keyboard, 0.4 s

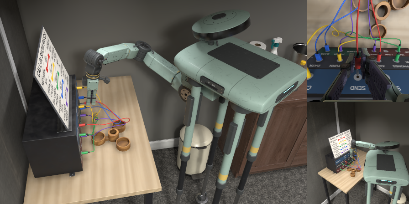R -292 948 1190, -15 99 -3, 21 0 -98, 13. Base. Camera 1154, 2 62 78, 100 -3 0

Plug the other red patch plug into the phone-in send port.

> a12 s2 x13
